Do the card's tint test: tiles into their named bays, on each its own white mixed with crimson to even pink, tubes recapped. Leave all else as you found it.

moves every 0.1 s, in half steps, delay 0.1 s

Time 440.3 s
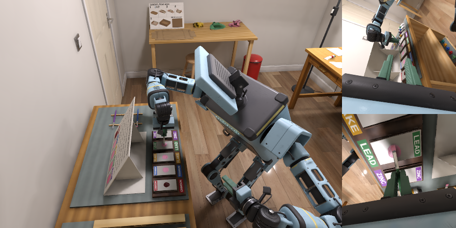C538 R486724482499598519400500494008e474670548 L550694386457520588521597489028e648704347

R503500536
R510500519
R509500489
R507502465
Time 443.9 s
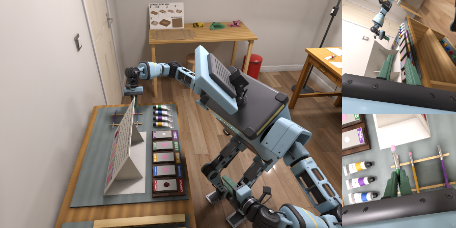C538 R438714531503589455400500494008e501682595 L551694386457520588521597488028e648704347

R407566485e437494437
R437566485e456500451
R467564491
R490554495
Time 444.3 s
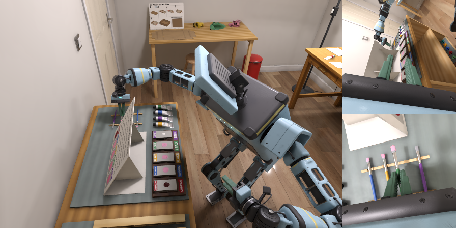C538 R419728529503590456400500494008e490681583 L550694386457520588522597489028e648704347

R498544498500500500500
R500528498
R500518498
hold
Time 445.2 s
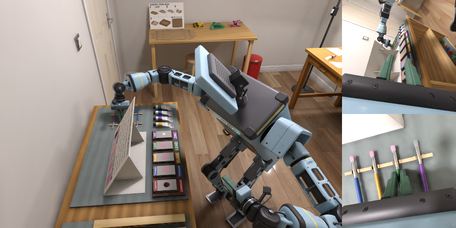C538 R418738529503590456400500494008e488683581 L550694386457520588521597489028e648704347

hold
hold
R500498500
R500480504
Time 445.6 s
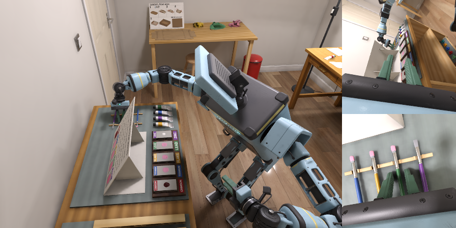C538 R418738529503590456400500494026e488683581 L550694386457520588521597489028e648704347

R501458510
R499446512
R497446512
R485466509488500499500
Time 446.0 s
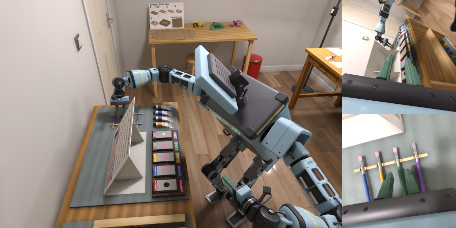C538 R418729531503590456400500494026e489682582 L551694386457520588521597489028e648704347

R468486507476500498500
R458498505470500496500
R454500504466500497500
R458502505468500499500
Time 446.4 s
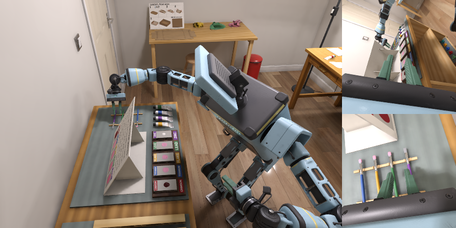C538 R411726532504580440400501494026e486682578 L550694386457520588521597489028e648704347

R472510504478500500500
R486514503488500501500
R496510502
hold
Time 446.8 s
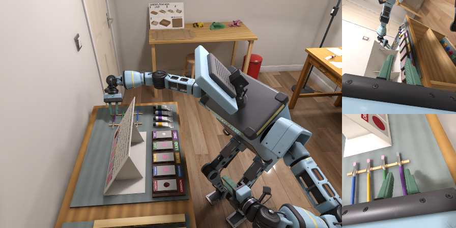C538 R406727533504570429400500493026e481686569 L550694386457520588522597489028e648704347

hold
hold
R500510496
R499520490
R499532484500500498500
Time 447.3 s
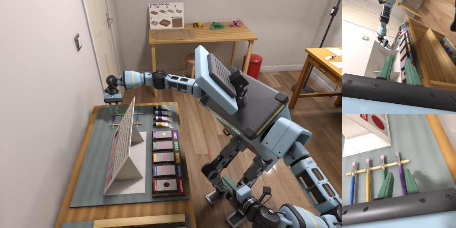C538 R406729532504571429400499494026e480687569 L551694386457520588521597489028e648704347

R499538482
R499534484
R501524486
R501514488
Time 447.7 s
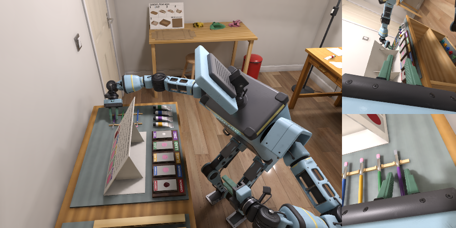C538 R405736529505571429400500494026e480689567 L550694386457520588521597489028e648704347

R501510492
hold
R500502498
R500502498500500500496
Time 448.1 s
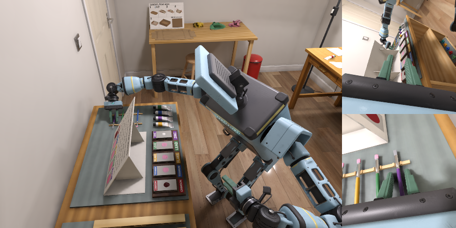C538 R406738528505570429400500494026e480690567 L551694386457520588521597489028e648704347

hold
R500502500500500500496
hold
R500502500500500500496
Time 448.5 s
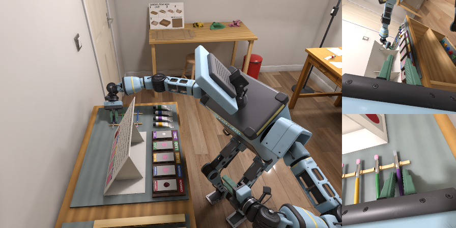C538 R405738527504570429400500494018e480690567 L550694386457520588521597489028e648704347

hold
R502502500500500500496
hold
R500502500502500498497
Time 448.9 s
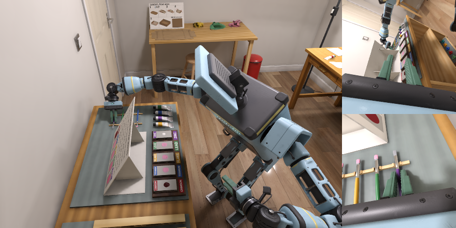C538 R405738527504570429400499494010e480690567 L550694386457520588521597489028e648704347

R500502500
R500502500500500500500
hold
hold
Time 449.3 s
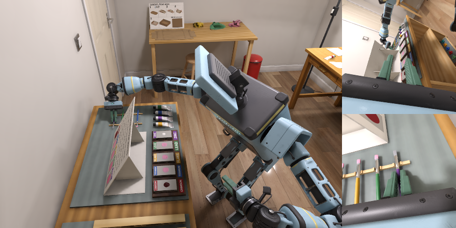C538 R406738527504570429400500494008e480690567 L550694386457520588521597489028e648704347

R500486500
R502466500
R508446501e508470521
R520438502
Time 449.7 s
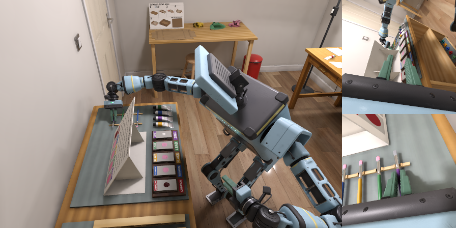C538 R406734527504570429400500494008e480689568 L550694386457520588522597489028e648704347

R543450505
R565470505
R579480506
R593480507
